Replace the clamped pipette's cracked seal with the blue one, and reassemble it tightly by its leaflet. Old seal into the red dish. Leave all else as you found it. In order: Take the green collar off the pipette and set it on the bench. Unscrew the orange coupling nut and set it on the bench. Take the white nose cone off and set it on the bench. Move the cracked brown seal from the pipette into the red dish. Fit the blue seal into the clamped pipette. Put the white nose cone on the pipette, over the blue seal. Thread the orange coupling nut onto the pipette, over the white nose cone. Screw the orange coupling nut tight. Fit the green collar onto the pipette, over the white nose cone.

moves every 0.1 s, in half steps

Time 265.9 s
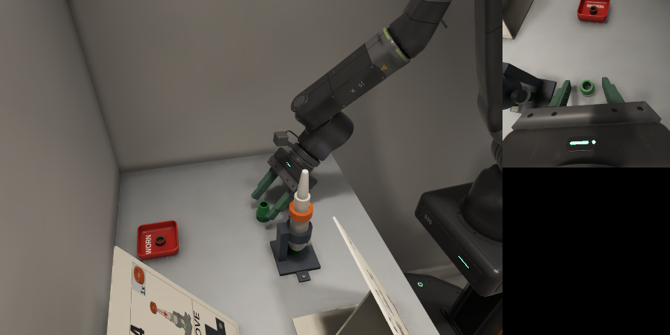C540 R505653399439572469454500589060e581525407

R503510500
hold
hold
R501498499500500500460
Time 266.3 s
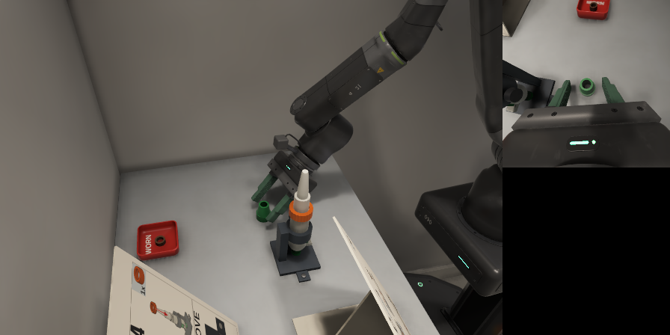C540 R505655399439572468454500589060e580526408

R501498499500500500460
R503498500501500501460
R503498500501500501460
R503498500500500500467
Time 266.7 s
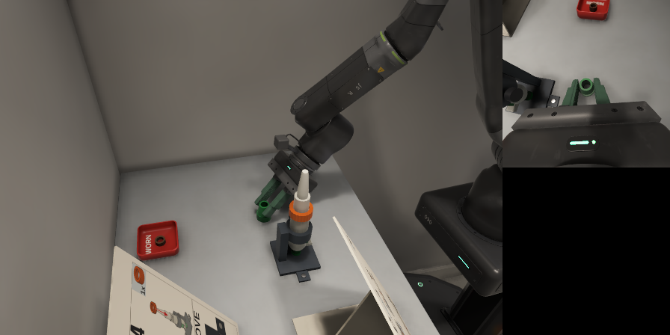C540 R505654399438572469454499589028e580526408

hold
hold
R501498499
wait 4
R501476499
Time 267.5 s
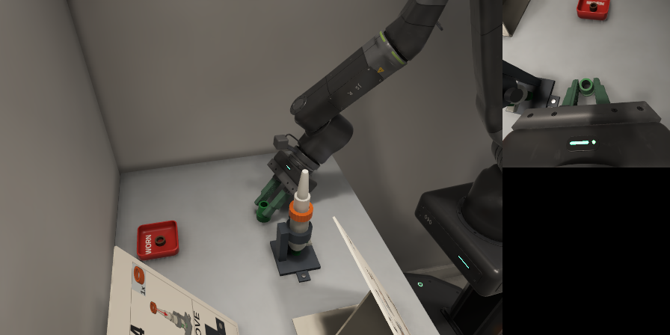C540 R505654399439572469454500589028e580526408

R501450499
R504420496
R507398493500498500500
R509386489
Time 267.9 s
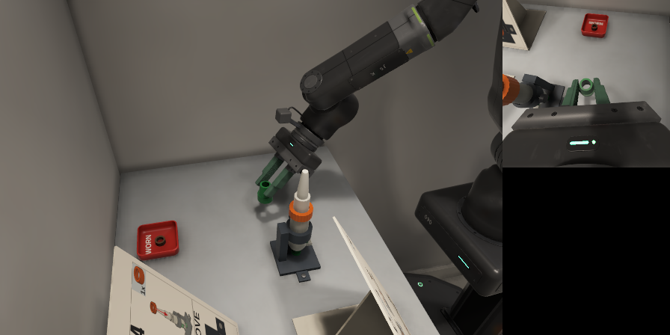C540 R506635398439572468453500589028e593518403

R509382484500496500500
R513382475500494500500
R517386471500494500500
R525392462499492501500
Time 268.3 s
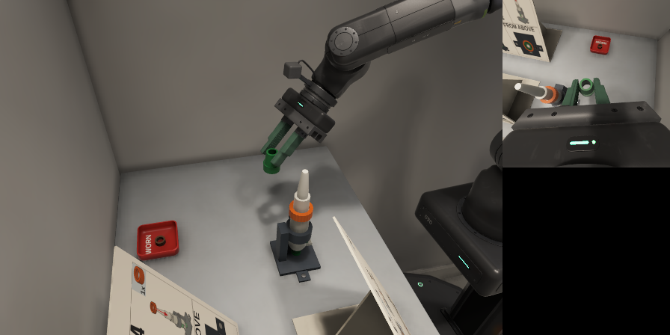C540 R509610393440572465450500586028e614511399

R531398451499488501500
R536412438500484500500
R539432433500484500500
R539460436500484500500
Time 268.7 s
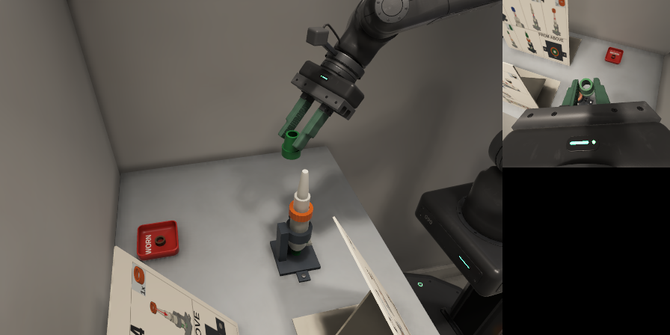C540 R517593379444572459441499580028e631508397

R536482444500486500500
R525502459499490499500
R514512477
R508512490500498500500
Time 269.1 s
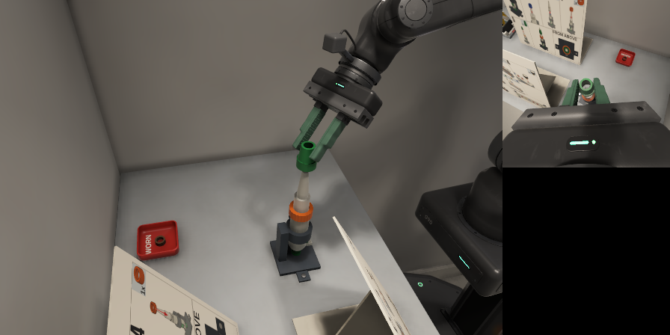C540 R521593372447572456436500577028e636508397

hold
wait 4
R500500500
R497500500
hold
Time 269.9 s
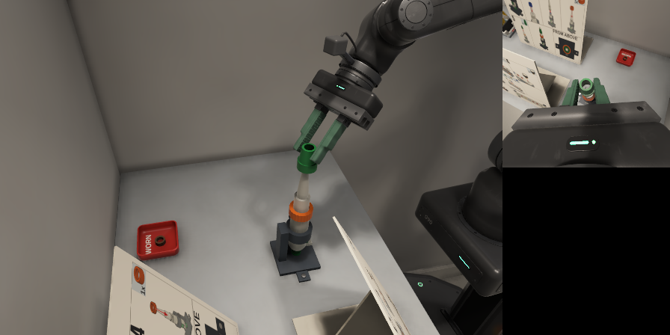C540 R521594372447572456436500577028e635508397

hold
hold
R503516500
R503536500
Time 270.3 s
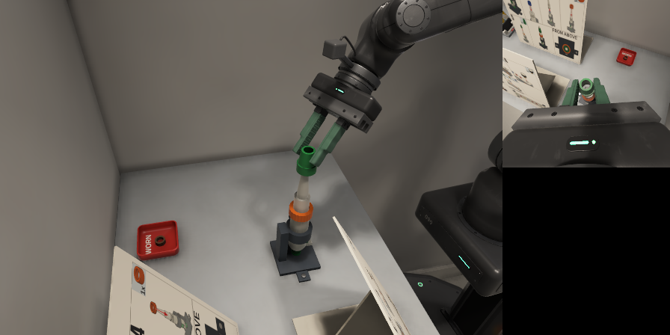C540 R522596372447572456436500577028e635508397

R501550501
R500556500
R500550500
R501538501
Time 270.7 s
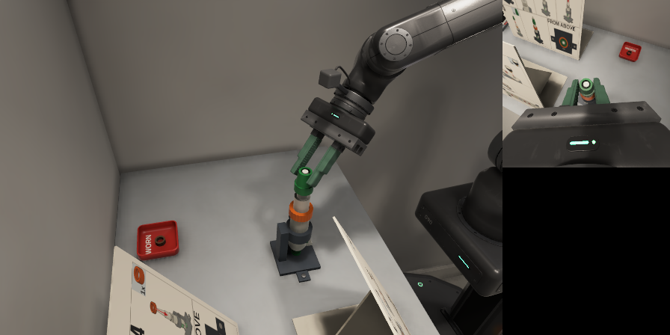C540 R521607372447572456436500577028e628508396

R501530501
R503526500
R501522499
R503526500
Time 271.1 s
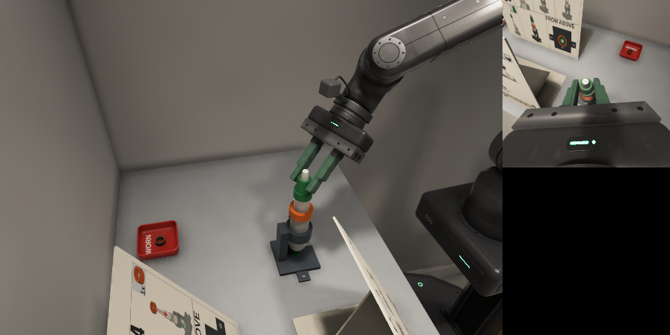C540 R521610372446571455436499577028e625508396

hold
hold
R501514499
R501504499
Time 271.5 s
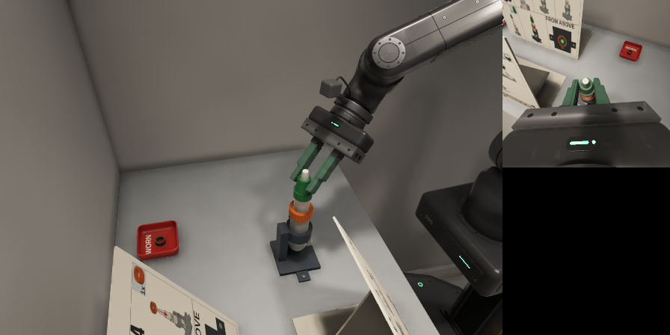C540 R521611372446571455436499577028e625509396

R501502499
hold
hold
R501500499
R501498499
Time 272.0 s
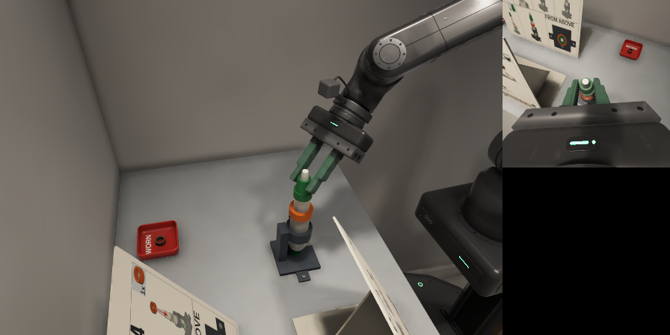C540 R521611372447572456436500577028e625509396

hold
hold
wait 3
R500500500499500501532
hold
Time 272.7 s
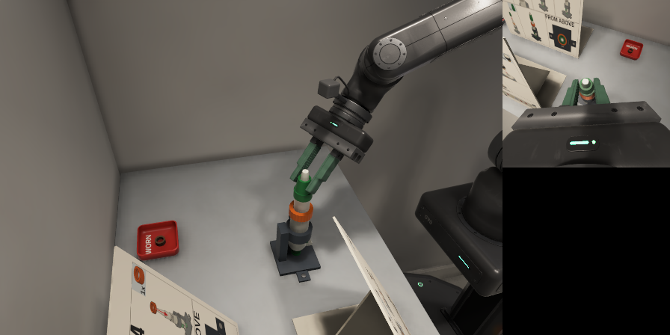C540 R521611372447572456436500577028e625509396

hold
R503500500
hold
hold
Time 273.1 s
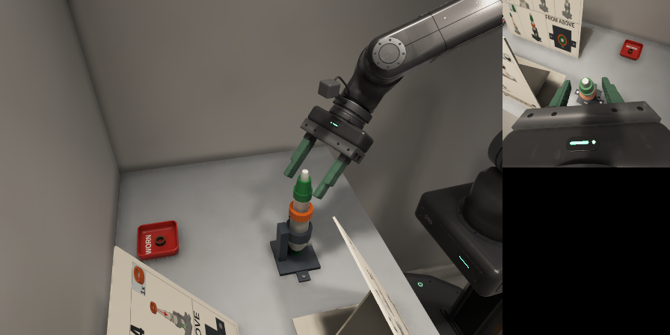C540 R521611372447572455436500577060e625509396

hold
hold
R504476502
R508450506
R519430515
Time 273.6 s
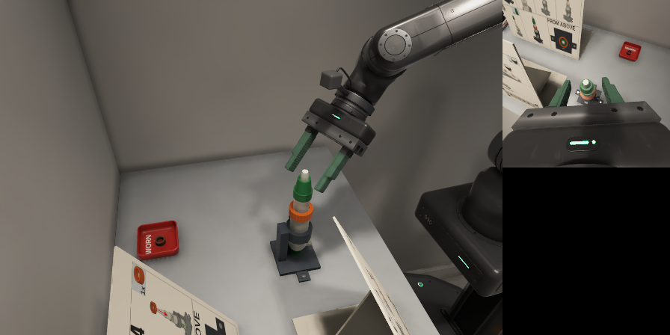C540 R522606372447572455436500577060e629508397

R529422523
R531428526
R527440521
R516454512
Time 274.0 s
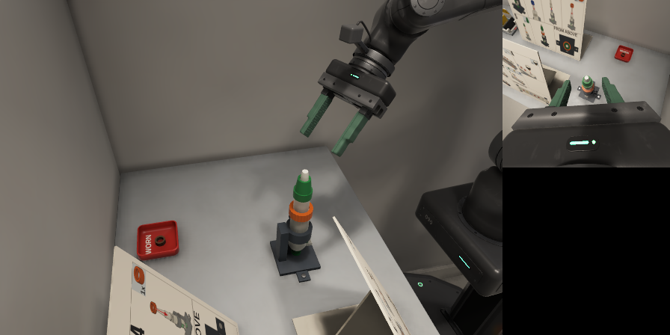C540 R528590377447572455436500577060e644508399

R508466506
R503484503
R500496500
hold
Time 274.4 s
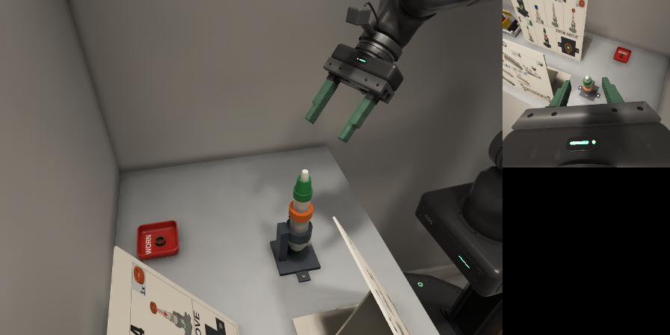C540 R529586378447572455436500577060e647508399

hold
hold
hold
hold
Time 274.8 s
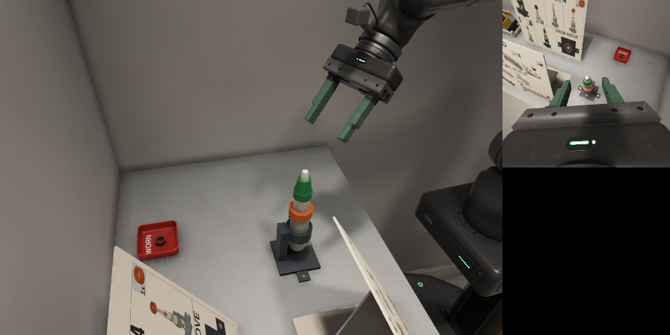C540 R529586378447572455436500577060e647508399

hold
hold
hold
hold
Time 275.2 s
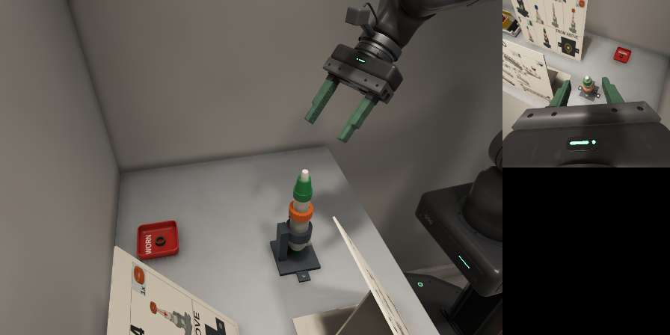C540 R529586378447572455436500577060e647508399

done
